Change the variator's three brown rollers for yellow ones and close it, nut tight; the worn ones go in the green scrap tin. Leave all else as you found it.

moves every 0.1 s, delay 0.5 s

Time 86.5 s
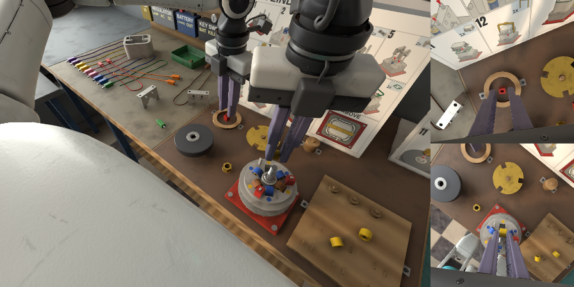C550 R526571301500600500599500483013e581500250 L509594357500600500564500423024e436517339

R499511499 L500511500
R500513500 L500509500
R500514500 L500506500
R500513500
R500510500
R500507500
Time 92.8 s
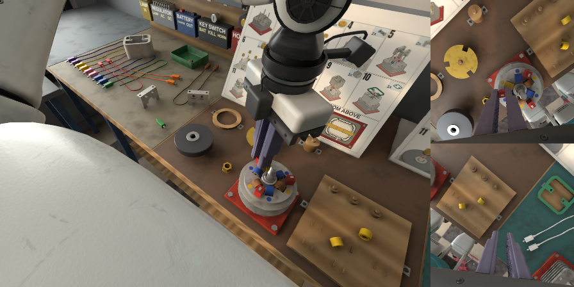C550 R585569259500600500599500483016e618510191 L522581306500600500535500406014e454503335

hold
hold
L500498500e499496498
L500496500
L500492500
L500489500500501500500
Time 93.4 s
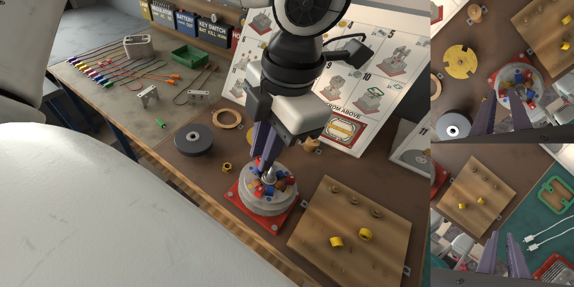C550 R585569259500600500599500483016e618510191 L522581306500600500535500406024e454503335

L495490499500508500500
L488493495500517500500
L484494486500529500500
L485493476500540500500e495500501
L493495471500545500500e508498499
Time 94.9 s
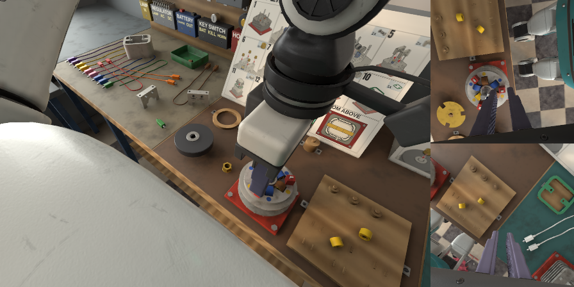C550 R585569259500600500599500483016e618510191 L520575290500600500436500423022e460503335

L500510500
L500511500
L500509500
L500505500
L500502500
hold
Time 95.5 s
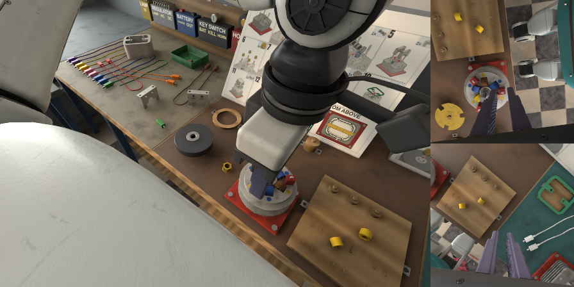C550 R585569259500600500599500483016e618510191 L520578290500600500437500422022e460505336

hold
L500500500500500500489
hold
hold
hold
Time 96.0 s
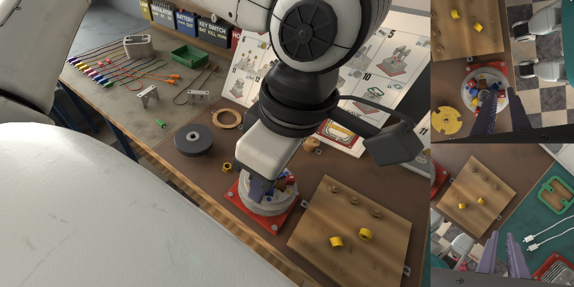C550 R585569259500600500599500483016e618510191 L520581290500600500437500422022e461506336

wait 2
L500497500500500500496
L500492500
L500485500
L499481502e495489496
L495484512501498500500
L490490524500496500500
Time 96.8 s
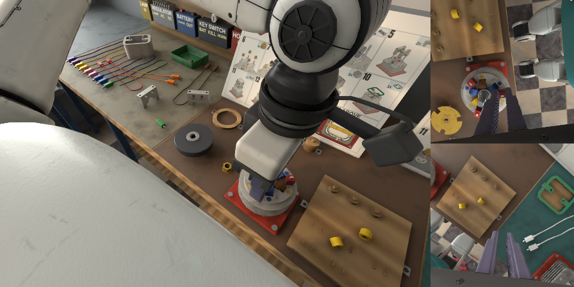C550 R585569259500600500599500483016e618510191 L520581290500600500437500422014e461506336

L486497540500495500500
L485503552500494500500
L486509557500493501500
L488512557501492501500e473515502
L491515557502492500500e477514501
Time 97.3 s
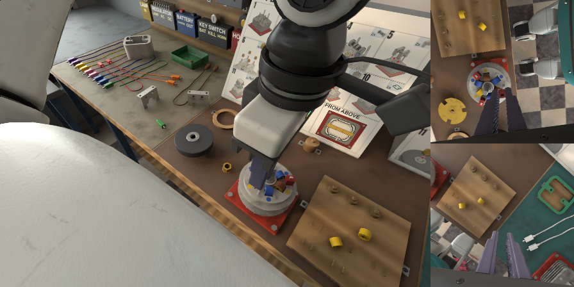C550 R585569259500600500599500483016e618510191 L517573295500600500439500421013e454504336

L492517556501493500500e482514501
L493521555501493500500
R500500500499500500500 L495524554501493500500
L497526549501493500500
L499527543501493500500
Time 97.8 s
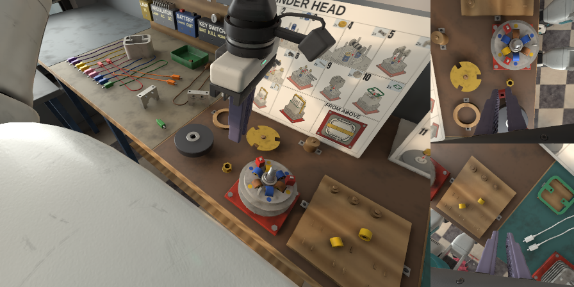C550 R585569259500600500599500483016e618510191 L511578325500600500450500413013e437513338

L502524531502494500500
L504520519502496500500
L503515509
L502512502500499499500
L501508500
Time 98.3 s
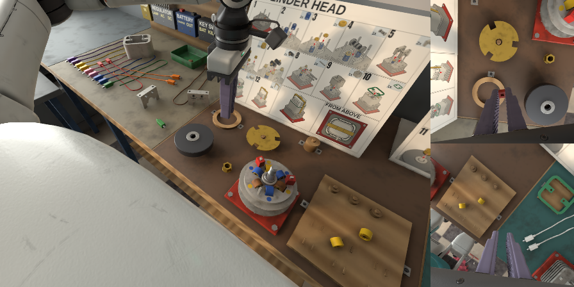C550 R585569259500600500599500483016e618510192 L508591352500600499462499407013e434521340

L500505500
L500502500
hold
hold
L500500500500500500510
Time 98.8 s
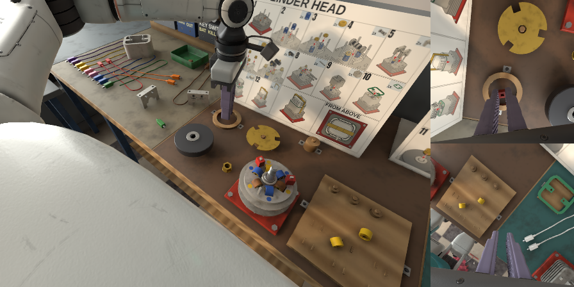C550 R585569259500600500599500483016e618510192 L509599357500600500466500406013e436525341

L500500500500500500508
hold
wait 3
L500499500
L500498500
L500495500e500493499
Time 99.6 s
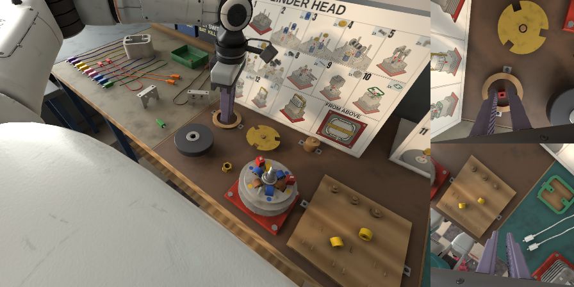C550 R585569259500600500599500483016e618510192 L509599357500600500466500406022e435525341

L500492500e500493499
L501489496500500500497
L501486491500498500500
L502481482500496500500
L503477469500494500500
L505474458500493500500
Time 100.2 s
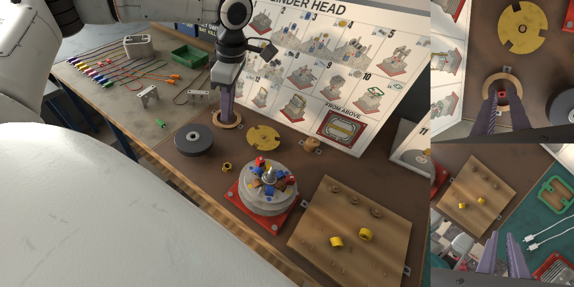C550 R585569259500600500599500483016e618510192 L508598357500600500466500406021e435523340

L505475450499493501500
L505478446499493501500e508482497
L506481445500493500500
L506484443499492500500
L506486442499493500500
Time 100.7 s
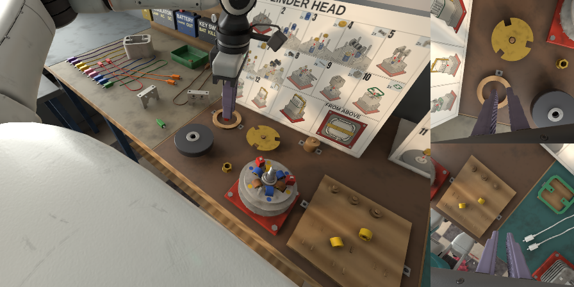C550 R585569259500600500599500483016e618510192 L510588347501600501473501404018e435519339

L506489445499493500500e523481495
L506493449499493500500e524480493
L505498459499494500500
L503502471499495500500
L502504483498497500500
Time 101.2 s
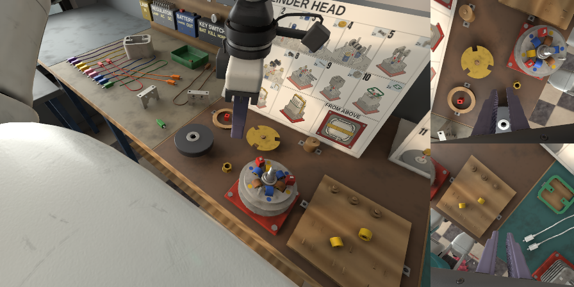C550 R585569259500600500599500483016e618510192 L513577317500600501486501401018e442509338

L501506493
L501505499
hold
L500501500
hold
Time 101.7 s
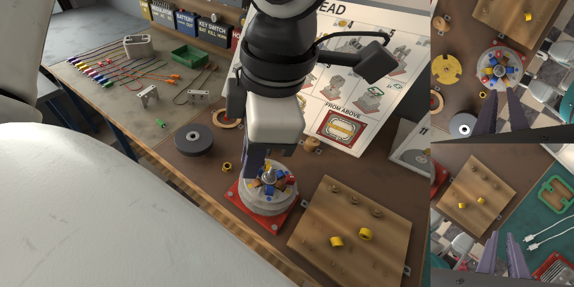C550 R585569259500600500599500483016e618510192 L515575295500600501497501400018e452502335

L500500500
L500501500
L499504500
L499508500500499500500
L500511500
L500512500
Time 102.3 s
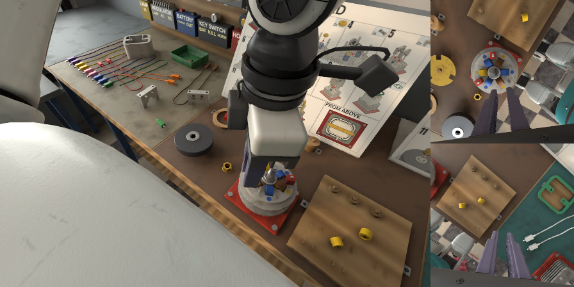C550 R585569259500600500599500483016e618510192 L515577294500600500498500400018e453503335

L500510500
L500507500
L501504500
L502502500
L502500500
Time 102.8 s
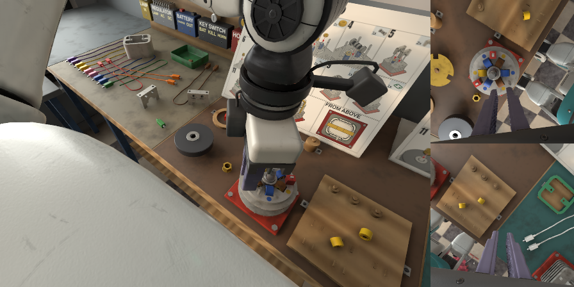C550 R585569259500600500599500483016e618510192 L515580295500600500499500400018e453504336

L502500500
L502500500
hold
hold
L500500500500500500493
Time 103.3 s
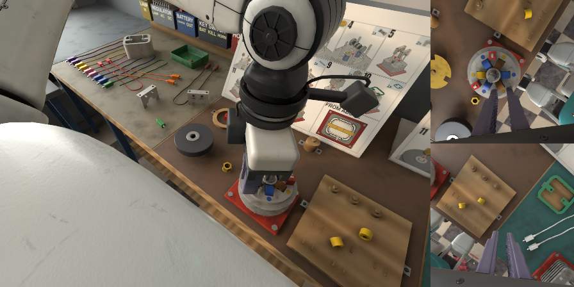C550 R585569259500600500599500483016e618510192 L515583295500600500498500400018e454506337

hold
hold
hold
hold
hold
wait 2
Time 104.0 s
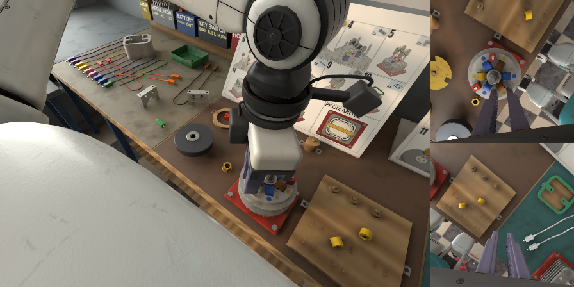C550 R585569259500600500599500483016e618510192 L516583295500600500499500400017e455506337

R496503502500510500508 L501499500
R490506505500521500500
R481509510500532500500e496490516 L500497500
R471512515500540500500e493485525 L500495500
R461516520500545500500e489483536 L500491500
R456519522500546500500e484484543 L500487500
